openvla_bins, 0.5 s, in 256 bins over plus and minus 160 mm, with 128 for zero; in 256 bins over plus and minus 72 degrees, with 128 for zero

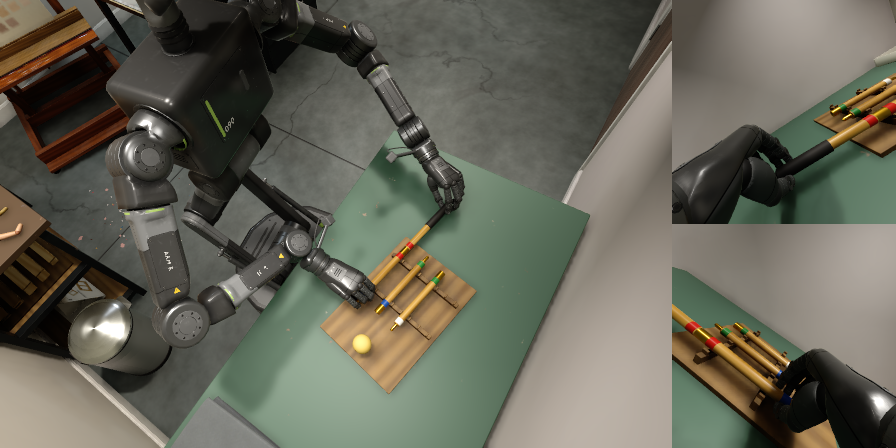R 76 173 1072, 48 55 69, 70 24 -67, 14, tips 12 30 124, 22 59 124, 4 57 125, -10 50 117, -28 59 109. L 304 -49 1161, 25 83 50, -51 -33 80, 14, tips 14 -33 124, 22 -63 127, 3 -61 126, -12 -48 116, -28 -55 110. Base. Camera 1860, -11 -45 -89

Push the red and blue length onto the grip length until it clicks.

128 131 133 128 128 128 0 128 128 128 128 128 128 128 128 128 128 128 128 128 128 128 127 129 130 128 128 128 0 128 128 128 128 128 128 128 128 128 128 128 128 128 128 128 128 128 128
